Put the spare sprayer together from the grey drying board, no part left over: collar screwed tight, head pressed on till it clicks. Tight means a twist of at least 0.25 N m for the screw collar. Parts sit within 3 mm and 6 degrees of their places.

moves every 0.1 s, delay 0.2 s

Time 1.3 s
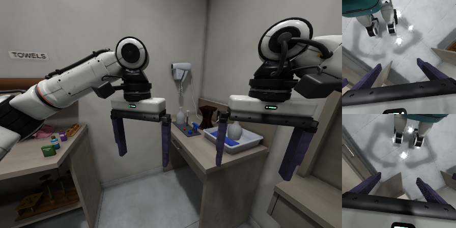C517 R547553305500600500405500531128e598519261 L479556319500600500405500531128e413521308 E518518

hold
R500498500 L500498500
R500493500e500494500 L500494500e500494500
R500487500e500487500 L500487500e500487500
R500482500e500481500 L500481500e500481500
R500477500e499478500 L500477500e501478500
R500474500e498476500 L500474500e501477500
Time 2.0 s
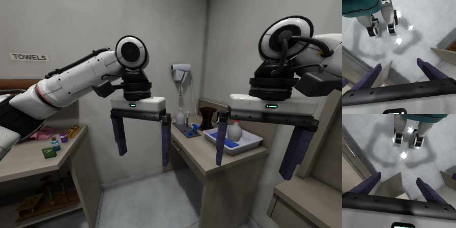C517 R547553305500600500405500531128e597520261 L479555319500600500405500531128e413522308 E518518

R500477500e499478500 L500477500e501478500
R500480500e500480500 L500480500e500480500
R500481500e500481500 L500480500e500480500
R500481500e500481500 L500481500e500481500
R500481500e500481500 L500481500e500481500
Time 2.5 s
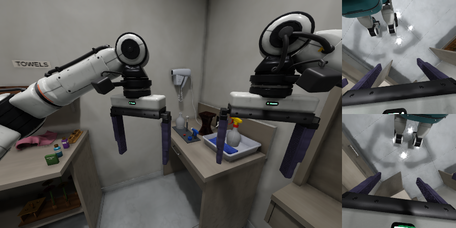C517 R547552305500600500405500531128e597519261 L479554319500600500405500531128e413521308 E518518

R500482500e500481500 L500482500e499481500
R500481500e500481500 L500481500e499481500
R500481500e500481500 L500481500e500481500
R500482500e500481500 L500482500e500481500
R500482500e500481500 L500482500e500481500
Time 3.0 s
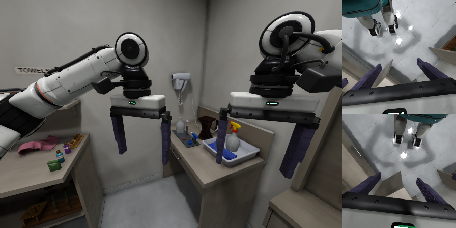C517 R547551305500600500405500531128e597519261 L479554319500600500405500531128e413521308 E518518

R500481500e500481500 L500481500e500481500
R500481500e500481500 L500480500e500481500
R500483500e501482500 L500483500e499482500
R500488500e502485500 L500489500e498485501
L500496500
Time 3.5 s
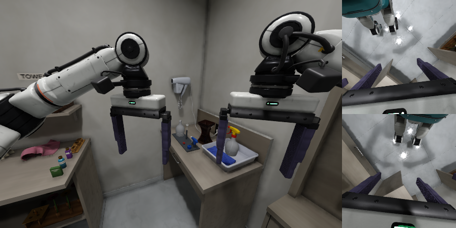C517 R547552305500600500405500531128e597519261 L479554319500600500405500531128e413521308 E518518

hold
hold
hold
hold
hold
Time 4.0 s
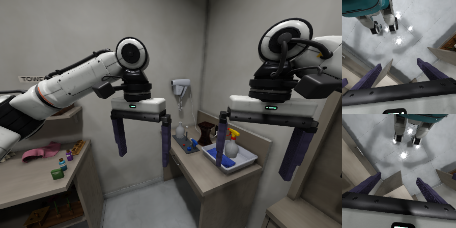C517 R547553305500600500405500531128e598519261 L479556319500600500405500531128e412521308 E518518

B502500504
B505500512
B509500522
R499500501 L499500501 B514500531
R499500501 B518501540
B521501547
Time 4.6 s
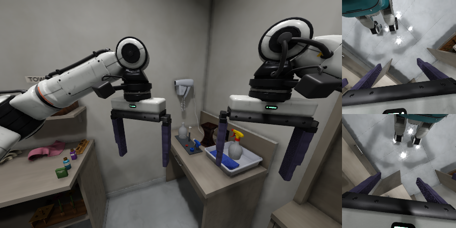C517 R547553305500600500405500531128e598519261 L479556319500600500405500531128e413521308 E518518

R499500501 L499500500 B524501555
B527501561
L499500500 B529502567
B531502572
B533503576
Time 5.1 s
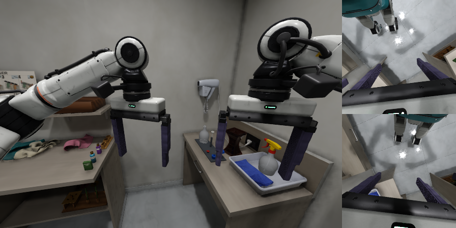C517 R547553306500600500405500531128e597519261 L479556319500600500405500531128e412521308 E518518

R499500500 B534503578
B535503579
B535502580
B535502579
B534502578
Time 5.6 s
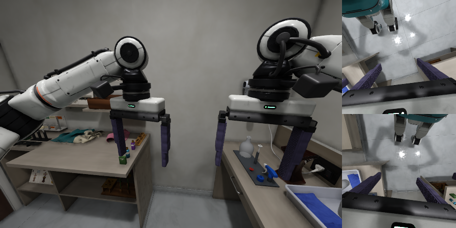C517 R547553306500600500405500531128e597519261 L479556318500600500405500531128e412521308 E518518

B532503575
B530502571
B529502565
B526501560
B523501553
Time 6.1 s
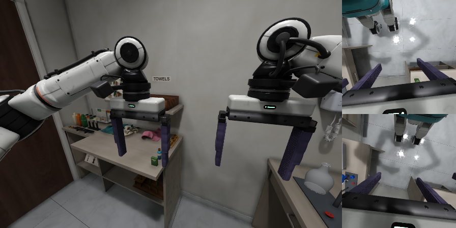C518 R547553305500600500405500531128e597519261 L479556318500600500405500531128e412521307 E518518

B520501545
B517501537
R501500500 L501500500 B512500529
B508500520
R501499498 B504500510
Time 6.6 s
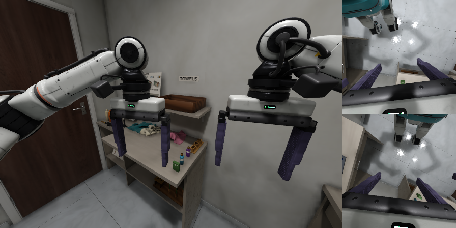C518 R547553305500600500405500531128e597519261 L479556318500600500405500531128e412521307 E518518

B503500501
L501500500 B508500493
B516500485
B525499476
R502501502 B533499469
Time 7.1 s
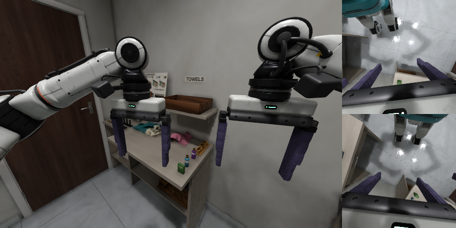C517 R547553305500600500405500531128e598519261 L479556319500600500405500531128e413521308 E518518

L502500501 B541499462
B547498456
R501501501 B553497450
B558497445
B562497441
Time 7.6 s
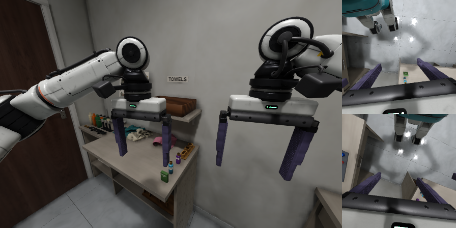C517 R547553305500600500405500531128e598519261 L480556319500600500405500531128e413521308 E518518

B565496438
B567496435
B568496434
R501500499 B569496434
B569496434
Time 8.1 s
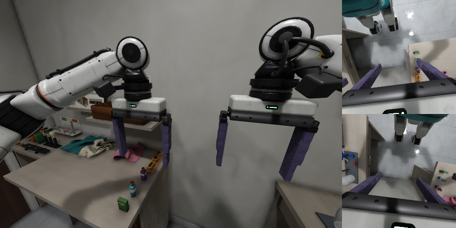C517 R547553305500600500405500531128e598519261 L480556319500600500405500531128e413521308 E518518

B567496436
B564496439
B560496443
B555497447
B549498452
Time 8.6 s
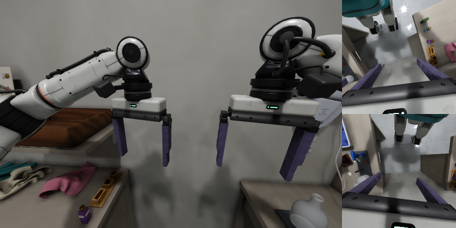C518 R547553305500600500405500531128e598519260 L480556319500600500405500531128e413521308 E518518

B543499458
B536499465
R499500500 B529499473
B521499480
R499499499 B513500488
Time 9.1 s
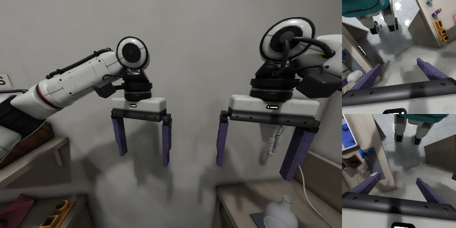C518 R547553305500600500405500531128e598519260 L480556319500600500405500531128e413521308 E518518

R498499499 L498499498
R498499499
hold
hold
L501501501
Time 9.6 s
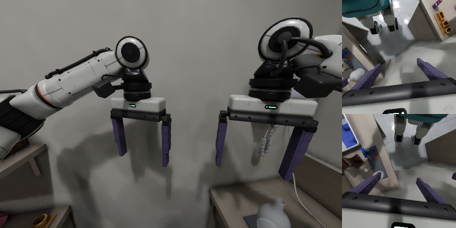C518 R547553305500600500405500531128e598519261 L479556318500600500405500531128e413521308 E518518

hold
hold
hold
E497501
E482508
E455520
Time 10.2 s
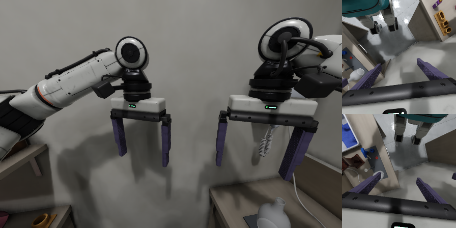C517 R547553305500600500405500531128e598519261 L479556319500600500405500531128e413521308 E518518

E421534
E391548
E368557
E357562
E358562
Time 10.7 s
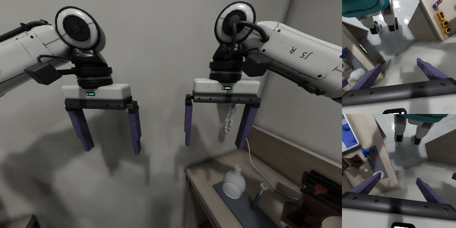C525 R523550316500600500400500503128e584516287 L454553310500600500400500503128e393518280 E502525

E372556
E397545
E430530
hold
hold
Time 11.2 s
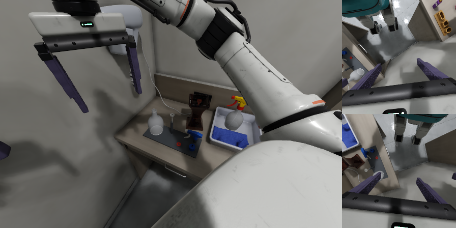C543 R457543312500600500423500436128e522509331 L410546261500600500423500436128e384511199 E460543

hold
hold
hold
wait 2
R508510516500502500460e518497508 L503511518504504502488e502494501
R517520533500503500460e536495515 L506522536509508503500e504490504
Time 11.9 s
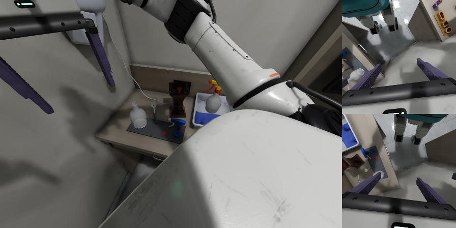C546 R447542306500600500432500427128e508508334 L407545250500600500432500426128e389510185 E453546

R523525542500504500460e543495516 L509526545511510504500e502497509
R523526543500505500500e542497513 L510527546512510505500
R521527542500505500500e537505512 L510529546513510505500
R521529542500505500460e531514512 L510529547513511505500e496521520
R522531541500505500460 L512529548513511504500e496523520
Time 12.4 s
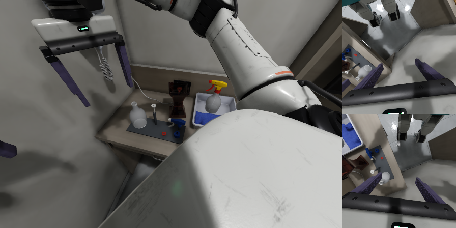C546 R455552323500600500428500431111e525506340 L410555268495599515423506437116e389509189 E453546

R521532541500504500463 L513529547513511504500e499519521
R520532539501504500500 L513529546513511505500
R520534538501505499500 L514529545513511505500
R519536537500505500500 L516529545513510504500
R518538535500505500500 L517529545513510504500
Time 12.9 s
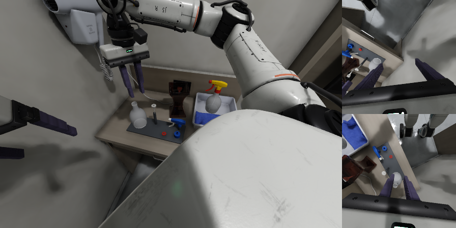C546 R467569345500600500422499437034e541516345 L417571293492592538411511456116e388519201 E453546

R516538531501504500500 L518529544513511505500e505522522
R513534525501503500500 L519529542513511505500e507522522
R508522515 L520529541513511505500e507525520
R503509507 L521529541513511504500
L523529540513510504500
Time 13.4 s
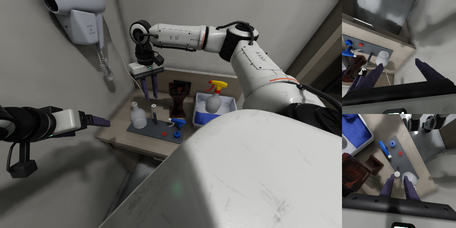C546 R476589363500600500417500444034e550525347 L426587317495581559403510477116e391530213 E453546

L526530538513510505500
R500500500 L528529536513511505500
L529529534512510504500e519533519
L528528530510508504500
L527524525508507503500
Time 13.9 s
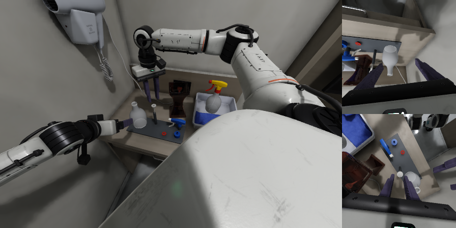C546 R477592364500600500417500444034e550526347 L439603338502565576400505499116e398548224 E453546

L518516514505504501500
L507507506
L502502502501500500500
hold
hold
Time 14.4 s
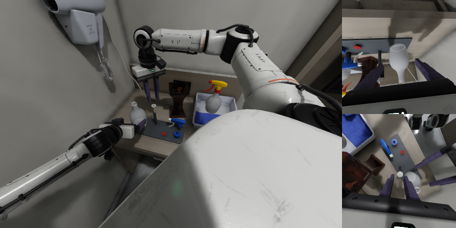C546 R477592364500600500417500444034e551526347 L450614349507556582400500509116e406559231 E453546

hold
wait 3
R499515499500500500484 L501510516
R497528497 L502520532
R498524499 L504525539
R499511500 L503523536
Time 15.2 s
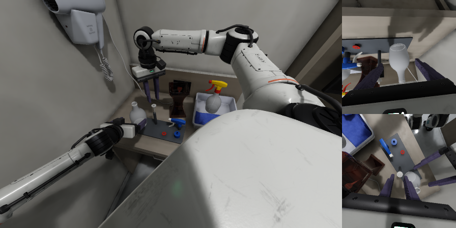C546 R477594364500600500417500444034e550527348 L450615352507556583400500509116e408560233 E453546

R500503499 L502515524
L501507512
L500503505
hold
hold
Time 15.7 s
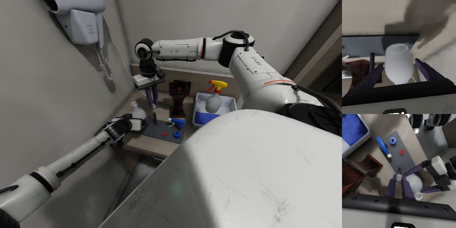C546 R476601364500600500417500444018e550530347 L452625367508556582400500509116e423563244 E453546

hold
R500500500500500500482 L500500500500500500460
L500500500500500500460
L500500500500500500460
L500499500500500500460
L500500500500500500490
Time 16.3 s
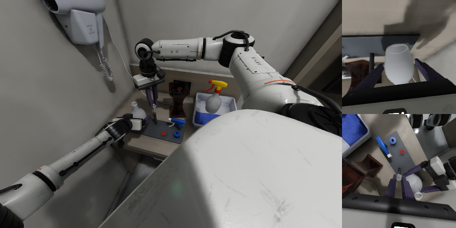C546 R476601364500600500417500444018e550530347 L452626367508556583400500509103e424563244 E453546

L499500500500500500490
L500500500500500500490
L500500500500500500490
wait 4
R501493500
R501483500 L500501500
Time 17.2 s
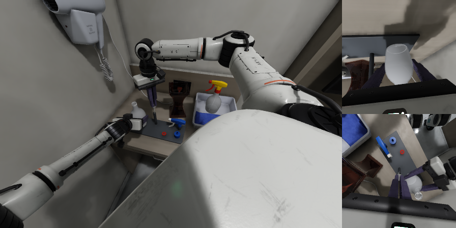C546 R476601364500600500417500444006e550530347 L452626367507556582400500509090e424563244 E453546

R500469500e498487499
R500459500500501500500e498482498
R500453500500506500500
R500452500500512499500
R498451500500516499500
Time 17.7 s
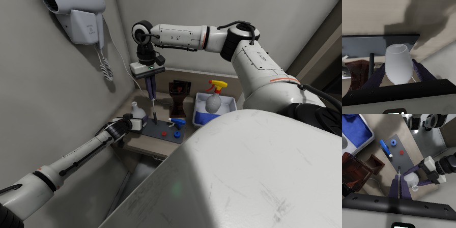C546 R477586364499600500416500446006e550525347 L452626367508556583400500509090e424563244 E453546

R495452500500518500500
R488454500500519500500
R480458501500519500500
R468470500500519500500
R458484500500518500500
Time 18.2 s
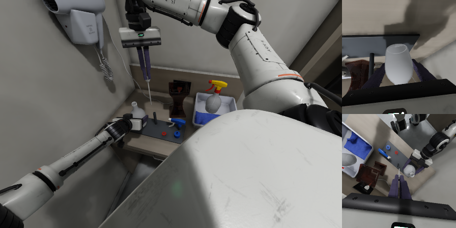C546 R473559364500600500403500475006e544515345 L452626367507556583400500509089e424563244 E453546

R456496501500516500500e456489487
R462503501501512500500e462494488
R476504501501506501500
R490504501
hold
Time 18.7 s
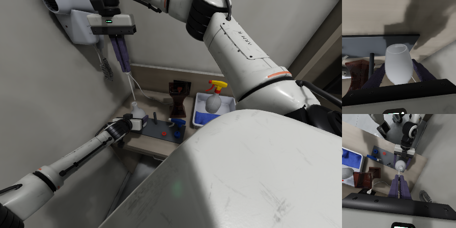C546 R453554364501600500400501504006e521508339 L452626367508556583400500509090e424563244 E453546

hold
hold
hold
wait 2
R500507499
R500516499
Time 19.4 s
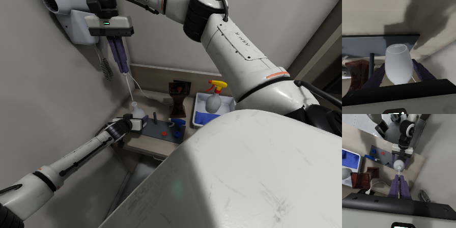C546 R452554364500600500400500504006e519508339 L452626367508556583400500509090e424563244 E453546

R500528500
R500539500
R499548500
R499553501
R499554501
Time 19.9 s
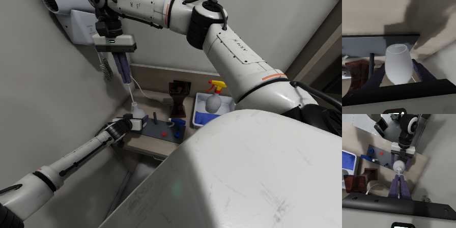C546 R452569363500600500400500504006e522514342 L452626367508556583400500509090e424563244 E453546

R499551500
R500538500
R500525500
R500514500
R500508500
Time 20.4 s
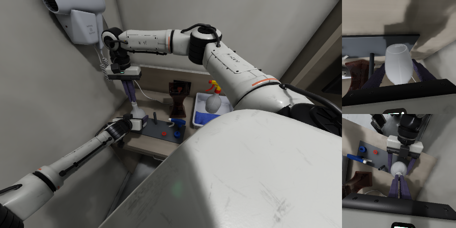C546 R451594364500600500400500504006e524526345 L452626367508556583400500509089e424563244 E453546

hold
hold
R500502500500500500532
hold
hold
hold
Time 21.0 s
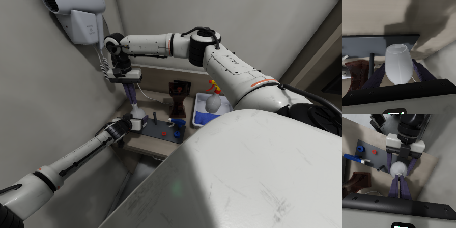C546 R451596364499600500400499504006e524527345 L452626367508556583400500509089e424563244 E453546

R500501500
hold
hold
hold
hold
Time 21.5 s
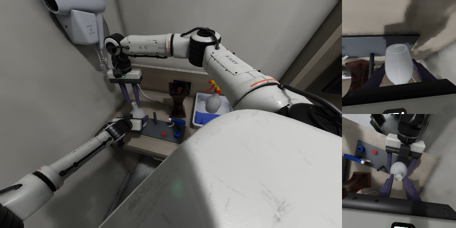C546 R451597364500600500400500504038e524527345 L452626367508556583400500509089e424563244 E453546

R508485496500502500503
R517473492500505500500e520483502
R530478486500510500500
R540492479499514499500
R545501477499516499500
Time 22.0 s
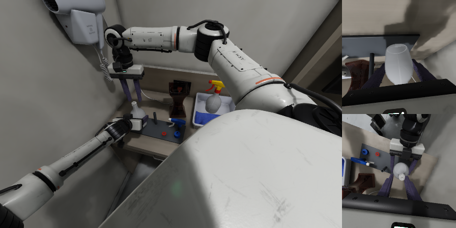C546 R456589361499600501400499509041e529524346 L452626367508556583400500509089e424563244 E453546

R545507477499516500500
R542517479499516500500
R538526481499516499500
R531535484499516499500
R524542487499516499500
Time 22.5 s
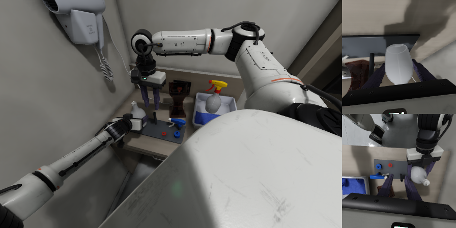C546 R479593349499600501408499538041e553525347 L452626367508556583400500509089e424563244 E453546

R517547491499515499500e513511498
R511549494500514500500 Le500497501
R506546497500508500500
R503541498
R501526500
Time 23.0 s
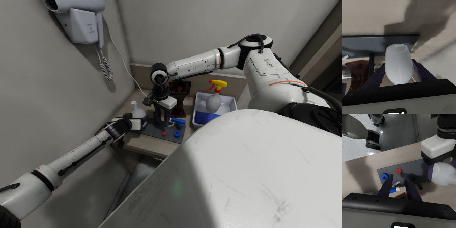C546 R490617343500600500422500562041e563531345 L452626367507556583400500509089e424563244 E453546

R500510501
R500502500
hold
hold
hold
hold
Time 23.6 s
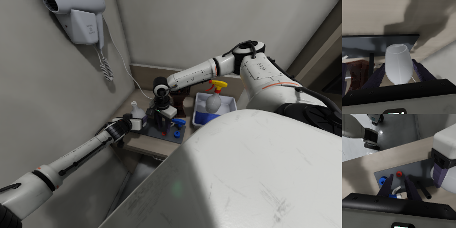C546 R490627343500600500422500562041e561535346 L452626367507556583400500509089e424562244 E453546

hold
R500500501500501500500
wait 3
R500518499
R499533499
R499526499
R499511500
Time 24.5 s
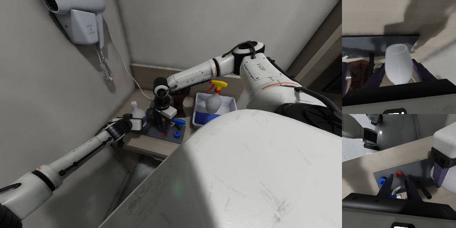C546 R490630343500600500422500563041e561536346 L452626367507556583400500509089e424562244 E453546

R500503500
R500501500
hold
R500500500500500500480
hold
